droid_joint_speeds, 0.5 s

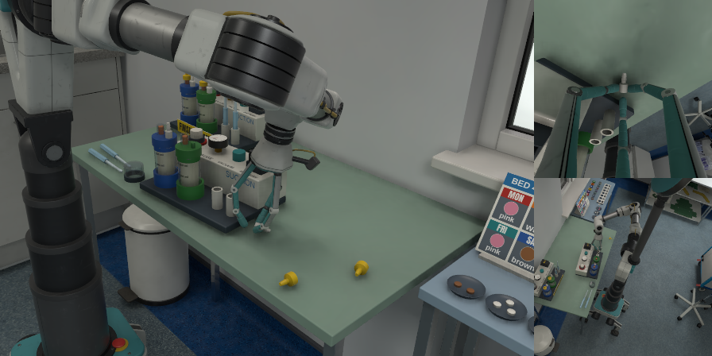R joints 83 79 -110 113 -91 69 13, 325 -316 817, -15 13 -98, -93 -35 10, 19, tips 0 -14 199, 10 9 198, -17 10 200. Torso joints 381. Base. Camera -241 -1096 1394, 55 72 -44, 80 -59 3

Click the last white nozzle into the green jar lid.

[0.05, 0.02, 0.03, 0.04, 0.01, 0.09, -0.01, 0.98, 0.000, 0.000, 0.000, 0.003, -0.002, 0.001, 0.000, 0.000, 0.000, 0.000, 0.000, 0.000, 0.000]
